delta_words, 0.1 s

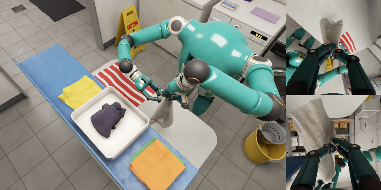R 98 769 485, 72 37 -59, 63 0 77, 0, tips 0 -3 146, 12 5 148, -12 6 147. L 125 611 400, -16 95 26, -98 -12 -15, 0, tips 0 0 144, 12 -1 146, -12 -5 148. Base. Camera 1809, 2 83 55, 100 -2 0

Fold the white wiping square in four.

R left 5 up 2 away 8 tipaway 3 cw 1 tipleft 4t500531478i500472484m500474485 L right 13 down 12 near 2 tipaway 1 ccw 6 tipleft 1t500472479i500522486m500528483 B500500500
